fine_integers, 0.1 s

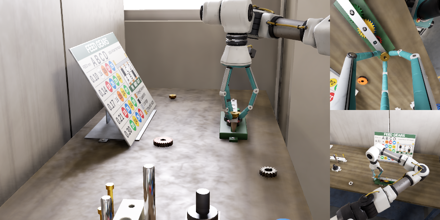R 340 -393 967, 0 1 -100, 34 94 1, 27, tips 0 -20 198, 16 11 199, -18 10 200. Base. Camera 1200 430 1324, -57 -77 -28, -80 60 -1
33969,-39292,96704,5498,30911,97,2738,0,-2036,19836,1622,1082,19930,-1756,1042,19960,0,0,0

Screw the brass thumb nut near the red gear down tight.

33933,-39331,96673,-3054,31269,49,3217,0,-2226,19836,1921,1182,19936,-1825,1209,19931,-12,1,2
